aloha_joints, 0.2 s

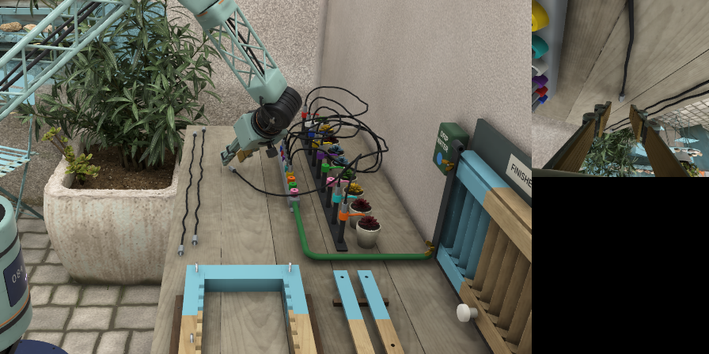R joints -10 44 100 48 64 38, 702 343 56, -33 62 -71, -88 -47 0, 46. Torso joints 38. Base. Camera 659 -1165 756, 9 89 -45, 100 -7 5
[-0.167, 0.770, 1.750, 0.846, 1.109, 0.667, 0.26, 0.038, 0.000, 0.000, 0.000]

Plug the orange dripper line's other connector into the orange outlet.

[-0.166, 0.781, 1.750, 0.851, 1.101, 0.656, 0.13, 0.038, 0.000, 0.000, 0.000]
